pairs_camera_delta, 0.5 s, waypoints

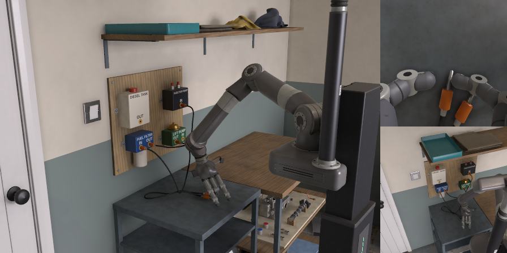R 112 318 1873, 32 90 30, 32 19 -93, 22, tips 0 -24 158, 30 119 162, 0 21 160, -30 124 157. Camera 1600, -1 -97 -26

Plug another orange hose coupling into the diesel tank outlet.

position x=+3 y=+2 z=+1 rotation rx=+0.1 ry=+5.4 rz=+1.5 grip=-10 thumb thumb_x=+0 thumb_y=+5 thumb_z=+0 index index_x=+0 index_y=+6 index_z=-6 middle middle_x=+0 middle_y=-5 middle_z=+0 ring ring_x=+0 ring_y=+0 ring_z=+0
